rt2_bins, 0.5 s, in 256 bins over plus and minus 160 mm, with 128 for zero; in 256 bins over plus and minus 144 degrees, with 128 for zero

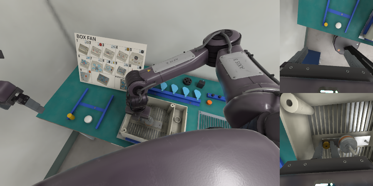R 340 -86 39, 0 0 -100, -58 -82 0, 21. L 400 287 299, 0 -1 -100, -42 -91 0, 110. Base. Camera 121 -21 652, 50 -17 -85, -32 -95 0

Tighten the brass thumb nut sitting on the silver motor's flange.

0 128 129 128 128 128 74 254 128 128 128 128 128 128 0 128 128 128
